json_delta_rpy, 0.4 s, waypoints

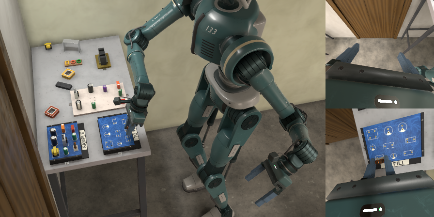R 455 60 895, 35 -2 -94, -10 -100 -1, 25. L 174 558 1017, 75 -3 -66, -24 -94 -23, 110. Base. Camera 760 1230 2300, -25 -64 -73, -93 36 0

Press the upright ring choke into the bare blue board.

{"right": {"position": {"x": 4.6, "y": 4.3, "z": -17.9}, "rotation": {"roll": 0.0, "pitch": -0.1, "yaw": -1.5}, "grip": 0.00}, "left": {"position": {"x": 0.1, "y": 0.1, "z": -0.1}}, "base": {"forward": -0.2, "left": -0.2, "turn_left": 0.0}}
